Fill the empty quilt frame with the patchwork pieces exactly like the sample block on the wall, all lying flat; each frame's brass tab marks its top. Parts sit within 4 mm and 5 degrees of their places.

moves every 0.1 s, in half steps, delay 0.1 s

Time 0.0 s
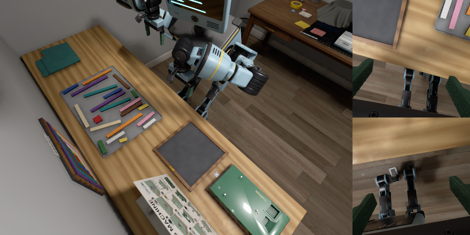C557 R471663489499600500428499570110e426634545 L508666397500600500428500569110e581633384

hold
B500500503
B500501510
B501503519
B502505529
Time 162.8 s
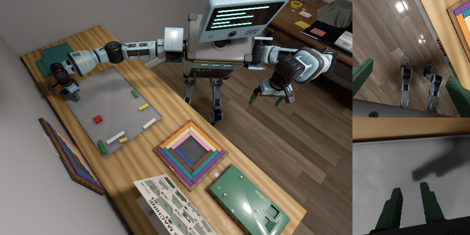C557 R348726430501600500422501563028e414673470 L601666377500600500400500502110e666633416

R500500500 B490468494
B492471494
B493475495
B493479496
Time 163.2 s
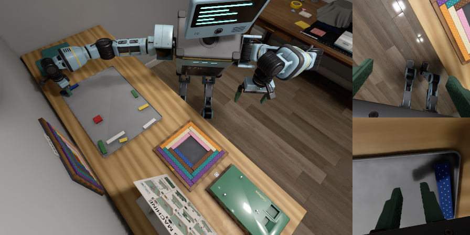C557 R333727438501600500423501564028e400673478 L586666380500600500400500503110e651633419

B494483497
B496487498
B498492498
hold
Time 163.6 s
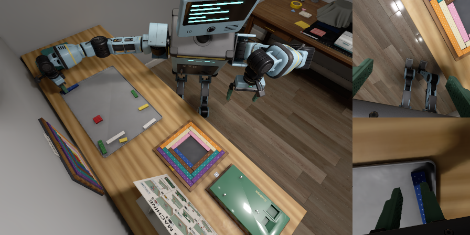C557 R326727443501600500424501565028e392673482 L578666383500600500400500504110e642633421

hold
hold
hold
hold
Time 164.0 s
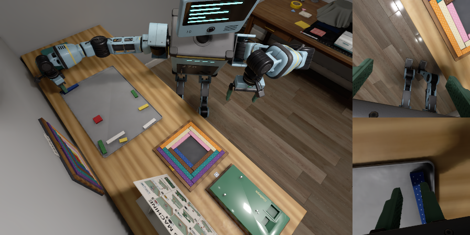C557 R326726443501600500424501565028e391673482 L578666382500600500400500504110e641633421

R492510503
R488516505
R488520503
R492518503
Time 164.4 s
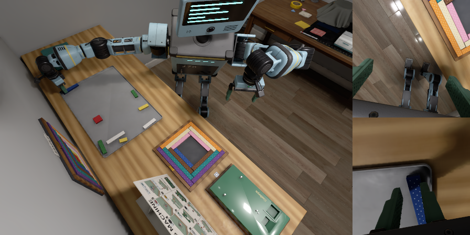C557 R324729443501600500424501565028e392674480 L578666382500600500400500504110e641633421

R496520502
R498520502
R498514500
hold
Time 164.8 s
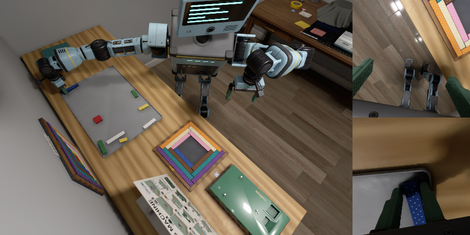C557 R324733444501600500424501565028e392676478 L578666382500600500400500504110e641633421

R500500500
hold
hold
R500500500500500500487
hold
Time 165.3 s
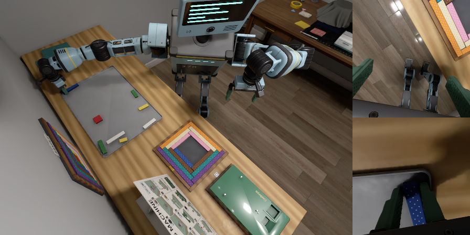C557 R323733444501600500424501565028e392676478 L578666382500600500400500504110e641633421

hold
hold
R500496500
R500482500500500500492
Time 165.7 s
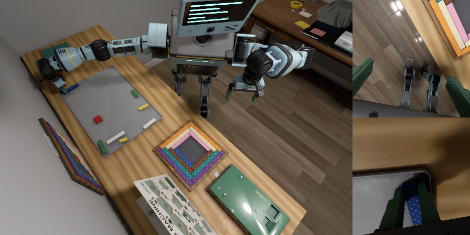C557 R324733444501600500424501565021e392676478 L578666382500600500400500504110e641633421

R502464498
R518456493
R535458486
R555466480
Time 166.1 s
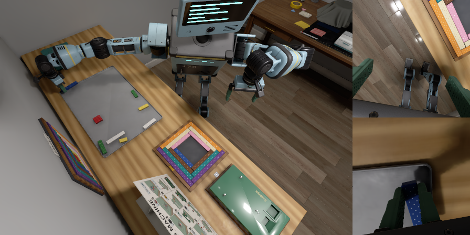C557 R326726443501600500424500565021e392674480 L578666382500600500400500504110e641633421

R570476475498498500500
R586484470
R598490467
R602494465
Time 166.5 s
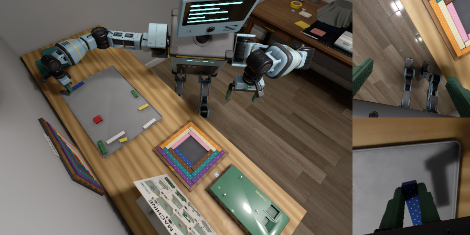C557 R345721436500600500423500564021e392666497 L578666383500600500400500504110e641633421

R604498465500498498500e504492528
R602500465
R602500463
R602500463500498498500
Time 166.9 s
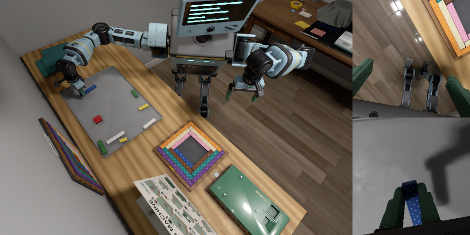C557 R367721429500600500423500563021e392664501 L578666382500600500400500504110e641633421

R604500463
R602500465500498498500
R602500465
R604500465
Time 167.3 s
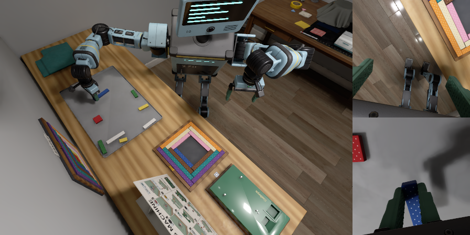C557 R388721421500600500422500562021e392665497 L578666382500600500400500504110e641633421

R604500463500498498500
R600500465
R602500465
R602500465500498500500
